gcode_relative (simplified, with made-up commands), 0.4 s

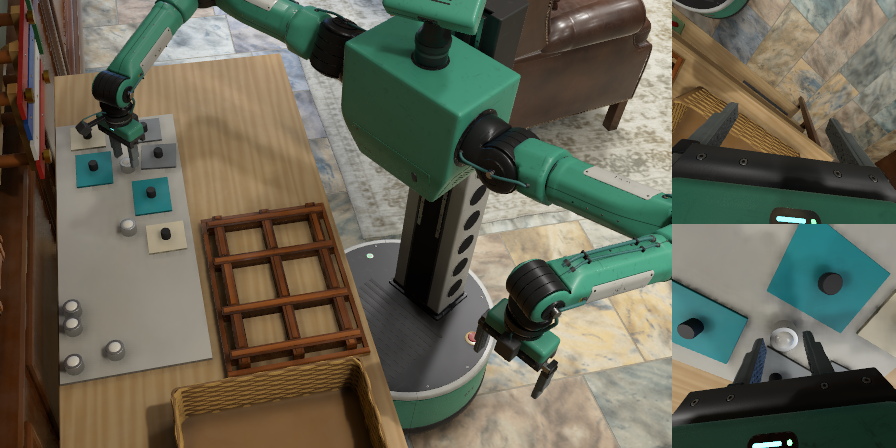R 502 -528 827, 0 0 -100, 17 -99 0, 46. L 438 537 1060, 0 0 -100, 0 100 0, 110. Base. Camera 1190 824 2195, -49 -46 -74, -72 70 5

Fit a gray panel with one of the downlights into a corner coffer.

T1 G91 G1 X0.6 Y0.2 Z-16.5
